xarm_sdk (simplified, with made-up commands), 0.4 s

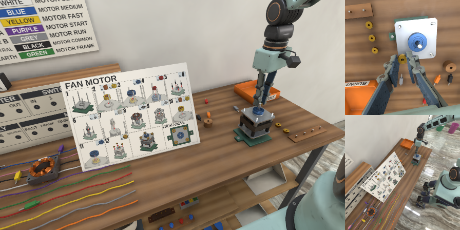R 440 -224 136, 0 0 -100, -18 98 0, 18. Base. Camera 16 244 489, 77 -24 -59, -33 -94 -6
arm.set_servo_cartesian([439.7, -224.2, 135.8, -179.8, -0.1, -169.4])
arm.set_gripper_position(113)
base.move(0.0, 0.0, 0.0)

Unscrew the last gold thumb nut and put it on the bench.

arm.set_servo_cartesian([444.5, -232.1, 159.7, -179.8, 0.0, -170.5])
arm.set_gripper_position(54)
